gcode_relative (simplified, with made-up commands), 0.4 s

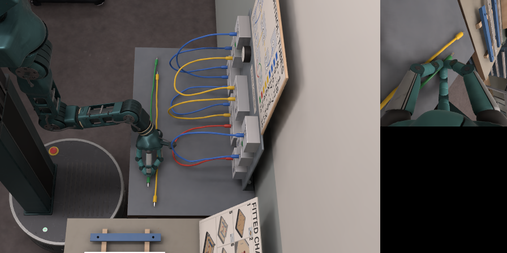R 394 -147 838, -2 -70 -72, -87 -34 35, 3, tips 0 -10 153, 7 4 153, -10 6 153. Base. Camera 426 -769 2428, 7 45 -89, 100 -3 6

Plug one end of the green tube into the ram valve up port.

G91 G1 X3.1 Y2.0 Z7.8 A0.5 B-0.8 C0.9 S0.0
M100 (thumb) 0.0 3.4 -1.8
M100 (index) -1.9 -0.9 -2.9
M100 (middle) 6.5 -3.4 -2.2
